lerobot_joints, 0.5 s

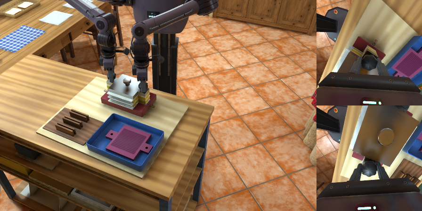R joints 122 51 -128 126 -69 9 -119, 389 -215 149, 0 0 -100, 99 15 0, 42. L joints 110 0 -115 89 -66 21 97, 454 -49 149, 0 0 -100, 99 15 0, 42. Torso joints 783. Base. Camera 1584 165 1052, -74 -10 -67, -11 99 -2
{"right_j1.pos": 122.4, "right_j2.pos": 50.6, "right_j3.pos": -128.1, "right_j4.pos": 125.6, "right_j5.pos": -68.7, "right_j6.pos": 9.2, "right_j7.pos": -118.6, "right_grip.pos": 39, "left_j1.pos": 110.5, "left_j2.pos": 0.5, "left_j3.pos": -114.7, "left_j4.pos": 88.7, "left_j5.pos": -66.0, "left_j6.pos": 20.9, "left_j7.pos": 96.8, "left_grip.pos": 39, "t1.pos": 783.1, "forward.pos": 0.0, "left.pos": 0.0, "turn_left.pos": 0.0}

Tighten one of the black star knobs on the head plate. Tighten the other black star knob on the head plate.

{"right_j1.pos": 119.0, "right_j2.pos": 52.2, "right_j3.pos": -124.1, "right_j4.pos": 125.5, "right_j5.pos": -71.4, "right_j6.pos": 7.9, "right_j7.pos": -56.5, "right_grip.pos": 28, "left_j1.pos": 118.7, "left_j2.pos": -3.4, "left_j3.pos": -124.5, "left_j4.pos": 91.3, "left_j5.pos": -53.2, "left_j6.pos": 27.6, "left_j7.pos": 40.9, "left_grip.pos": 29, "t1.pos": 784.3, "forward.pos": 0.1, "left.pos": 0.1, "turn_left.pos": 0.0}
